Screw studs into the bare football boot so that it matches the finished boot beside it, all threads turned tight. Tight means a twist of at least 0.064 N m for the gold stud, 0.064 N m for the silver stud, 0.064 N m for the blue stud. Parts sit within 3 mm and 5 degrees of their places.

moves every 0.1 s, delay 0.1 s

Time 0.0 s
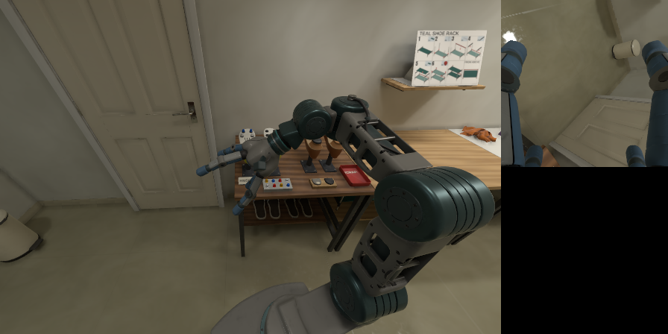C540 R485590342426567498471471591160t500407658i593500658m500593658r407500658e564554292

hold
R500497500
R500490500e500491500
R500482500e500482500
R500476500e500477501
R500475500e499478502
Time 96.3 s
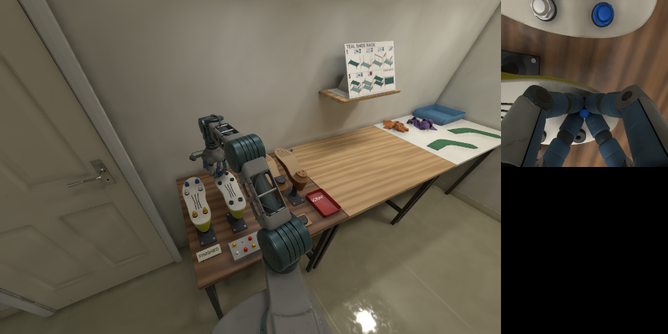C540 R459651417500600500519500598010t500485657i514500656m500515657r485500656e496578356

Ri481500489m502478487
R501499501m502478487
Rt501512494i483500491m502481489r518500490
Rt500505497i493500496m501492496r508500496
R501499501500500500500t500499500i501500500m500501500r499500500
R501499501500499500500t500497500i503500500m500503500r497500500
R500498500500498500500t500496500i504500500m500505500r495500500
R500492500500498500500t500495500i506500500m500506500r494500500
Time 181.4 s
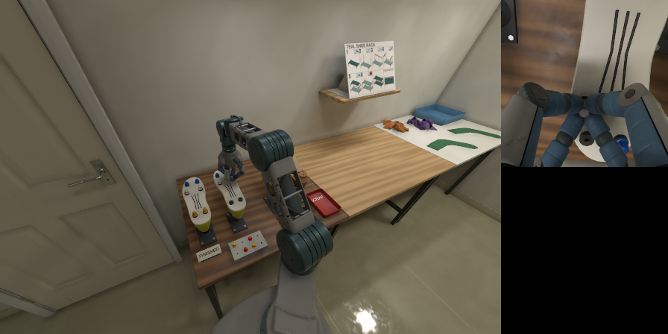C540 R477651411500600500406500533010t500485654i515500654m500514654r486500653e513571350

R500500500500554500500i484501491
R500500500500554500500i484501491e500500500
R500500500500550500500i484501491
R500500500500543501500i484501491
R500500500500534501500i484501491
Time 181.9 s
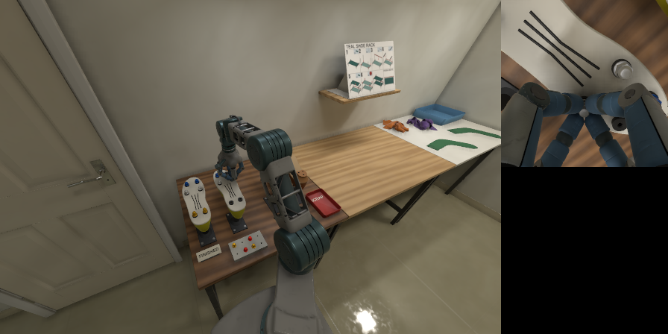C540 R477651411500600500471500596010t500485654i514500654m500514654r486500653e512570350

R500500500500526500500i484501491
R500500500499520500500i484501491
R500500500500517500500i484501491
R500500500500512500500r515501491
Rr515501491
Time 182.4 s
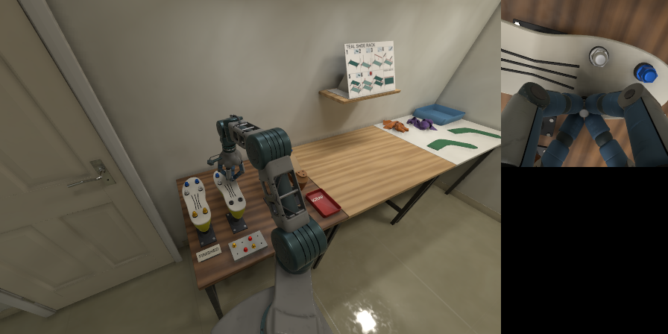C540 R477651411500600500512500599010t500485654i514500654m500514654r486500653e512569350

Rr515501491
Rr515501491
Ri484501490r515501491
R500500500500501500500i484501490r515501491
R500500500500507500500i484501490r515501491
R500500500500512500500r515501491
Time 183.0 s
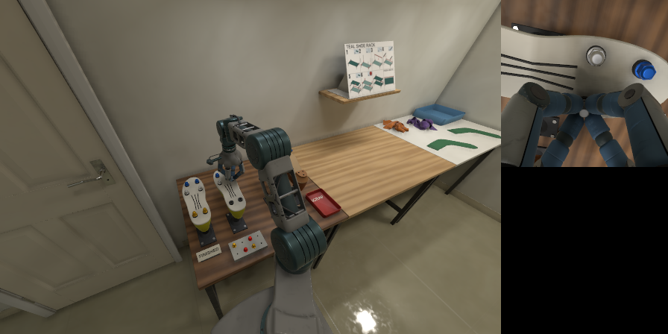C540 R477651411500600500516500599010t500485654i514500654m500514654r486500653e511569350

R500500500500514500500r515501491
R500500500500512500500i484501491r515501491
R500500500500507500500i484501491r515501491
hold
hold
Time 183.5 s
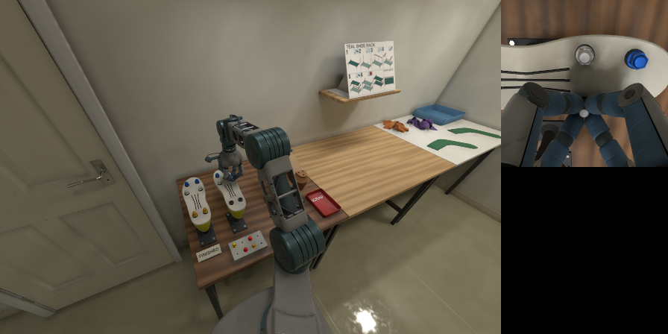C540 R477651411500600500534500594010t500485654i514500654m500514654r486500653e511569350

R500500500500507500500
R500500500500513500500
R500500500500514500500
R500500500500512500500
R500500500500507500500
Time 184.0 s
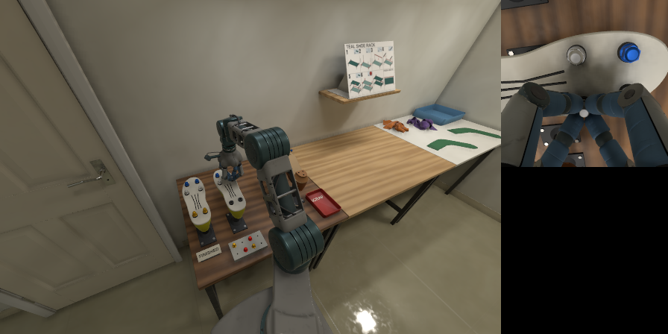C540 R477651411500600500548500588010t500485654i514500654m500514654r486500653e511569350

hold
hold
R500500500500507500500
R500500500500513500500
R500500500500515500500
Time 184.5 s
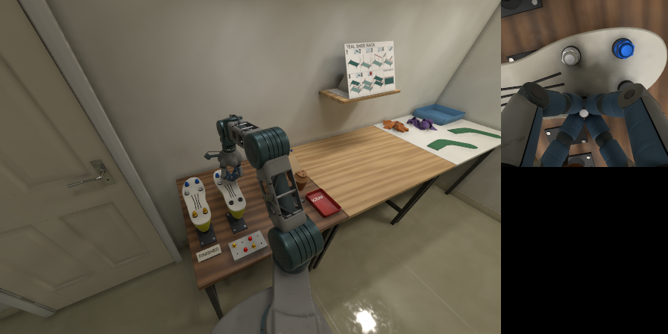C540 R477651411500600500557500582010t500485654i514500654m500514654r486500653e510568350

R500500500500512500500
R500500500500507500500
Rt500505498i488501493m500488493r511501494
Rt500501500i495501497m500497498r504501498
R499502499500500500500t500496502i501501500m500504502r498501501
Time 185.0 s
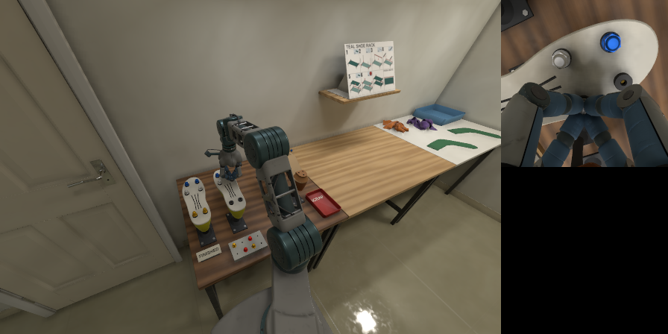C540 R477650411500600500568500573006t500485654i512500653m500511652r488500652e510568349

Rt500495503i502501501m500505503r497501502
Rt500496502
R500500500t500499500m500502502
hold
Rt500502499m500499500
Rr501500500
R500501500500500500500t500501500m500499500r500500501
R500502500500501500500t500497501i504500501m500504501r496500501
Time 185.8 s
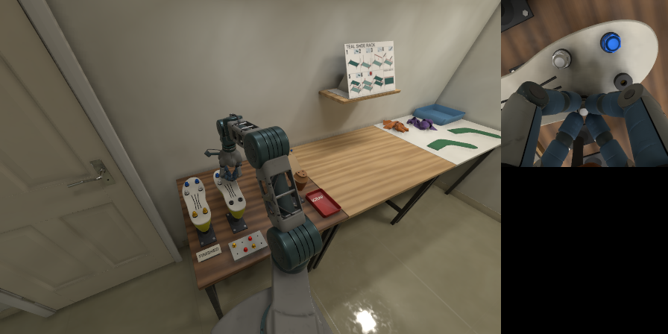C540 R477650411500600500568500573013t500482655i514500654m500515654r485500654e510568349

Rt500493502i510500503m500509503r491500503
R500500500t500491502i512500503m500512503r489500503
R500498500500491500500
R500498500500472500500
R500499500500455500500r498500500
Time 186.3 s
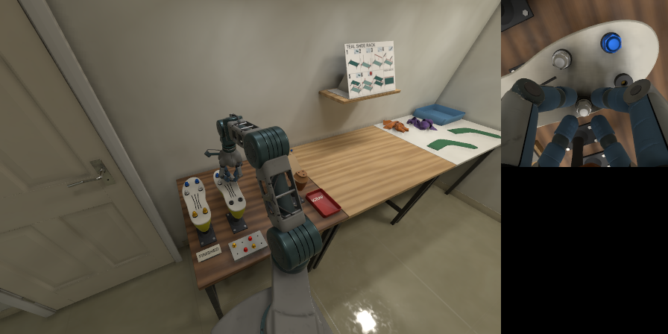C540 R477650411500600500565500576032t500474657i525500657m500525657r475500657e510568349

R500500500500448500500
R500500500500447500500
R500500500500447500500
R500500500500447500500
R500500500500447500500
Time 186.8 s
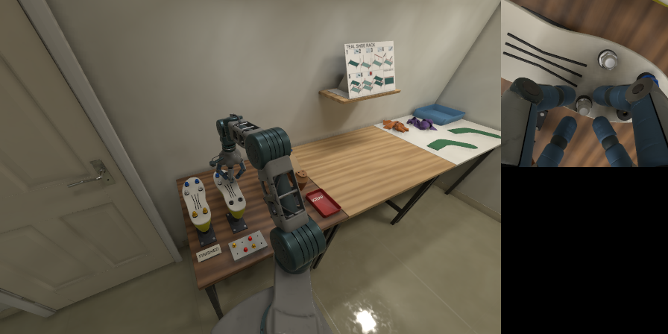C540 R477650411500600500483500599035t500473657i527500657m500527658r473500657e512569350

R500500500500447500500
R500500500500447500500
R500500500500447500500e505505501
R500500499500447500500
R500500500500447500500
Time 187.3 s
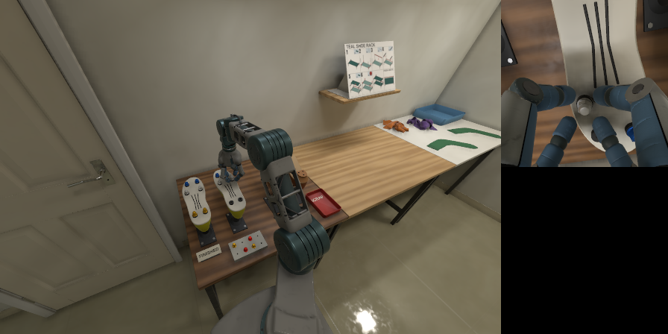C540 R477650411500600500410500543035t500473657i527500657m500527658r473500657e513570350

R500500500500447500500
R500500500501447500500
R500499500501447500500
R500499500500447500500i499500500m500499500r501500500
R499500500500447500500t500504499i494500498m500493498r506500498
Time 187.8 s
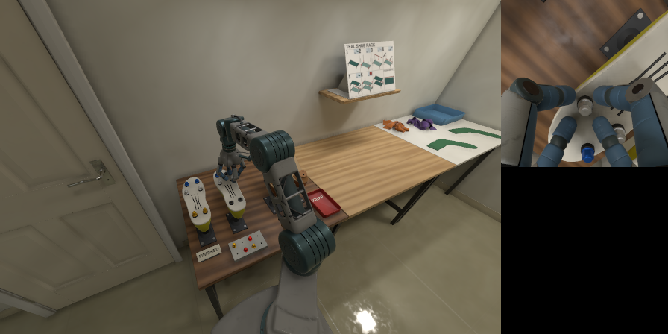C540 R477650411500600500413500451035t500473657i527500657m500527658r473500657e514572350

R500501500500447500500t500503500i498500500m500498500r502500500
R501501500500447500500t500504498i493500497m500493497r507500497e503506501
R500502500500447500500t500501501i500500501m500499501r500500501
R500502500501447500500t500502500i497500499m500496499r503500499
R500501499501454500500t500500501i501500501m500501501r499500501
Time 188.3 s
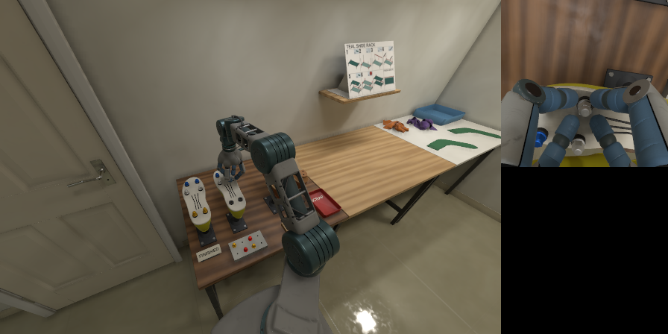C540 R477650411500600500489500401025t500477656i521500656m500521656r479500656e515574351

R500501500500473500500t500511500i490500501m500490501r510500501
R500500500500490500500i491500501
R500500500500497500500t500506500i495500500m500496500r505500500
R500500500500506500500t500502497i496500496m500494495r505500496
R500501500500528500500t500507494i489500492m500487491r511500492
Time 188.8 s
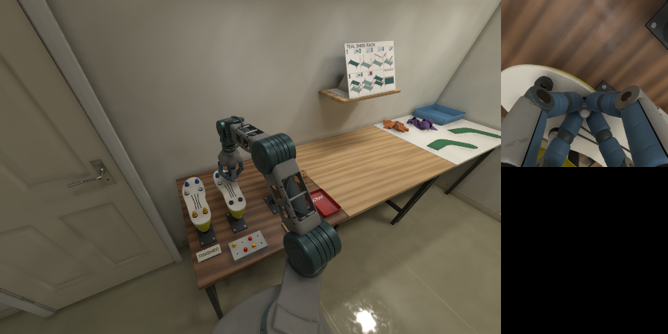C540 R477651411500600500533500406013t500484658i516500658m500517659r484500658e515574351

R500500500500549500500t500510493i486500491m500483489r515500490
R500498500500557500500t500509495i488500493m500484491r513500492
R500498501500558500500e500499500
R500498500500558500500i487500493r514500492
R500499500500559500500t500507497
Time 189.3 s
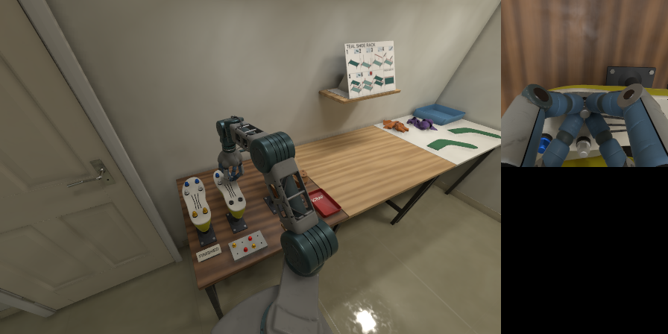C540 R477651411500600500458500409010t500486655i516500656m500515656r485500656e515573351

R500499500500559500500
R500499500500558500500t500508496r512500494
R500500500500558500500
R500500500500559500500
R500501500499559500500m500487493
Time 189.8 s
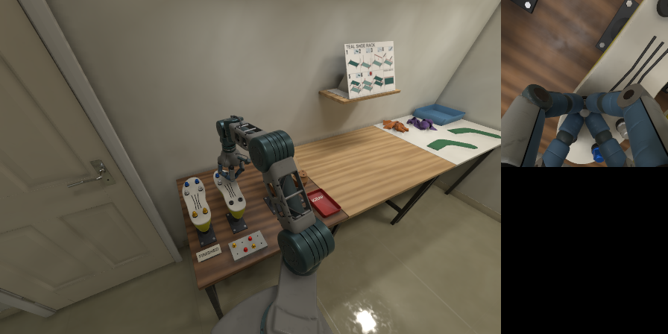C540 R477651411500600500401500490009t500486655i515500656m500514655r485500656e514571350

R501502500499558500500m500489494e499500501
R500504500499558500500t500503499i496500498m500496498r503500498
R500504500500558500500t500499501i500499500m500501501r499500500
R500504500500558500500
R500505500499558500500
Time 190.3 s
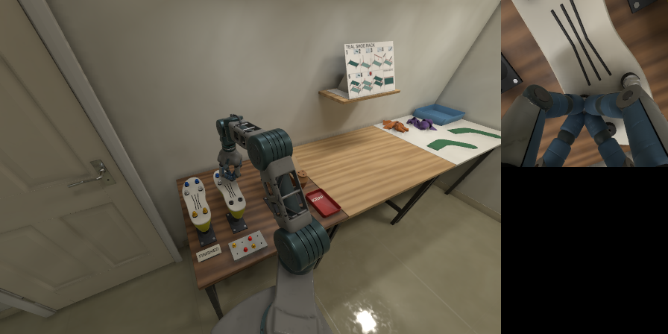C540 R477650412500600501441499581007t500486655i513500654m500512654r488500654e512570350

R500504500499558500500t500501500
R500504500499558500500i499499500
R500504500500558500500t500502499i499499500r501499500e499499500
R500504500500558500500
R500504500500558500500
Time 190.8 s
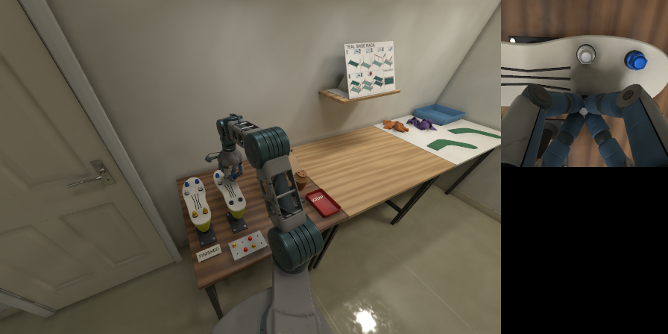C540 R477650411500600500540500592009t500485656i514500655m500513655r486500655e511568350

R499504500500558500500
R500504500500558500500
R500504500499558500500
R499503500499558500500
R499503500500558500500i497499499r503499499
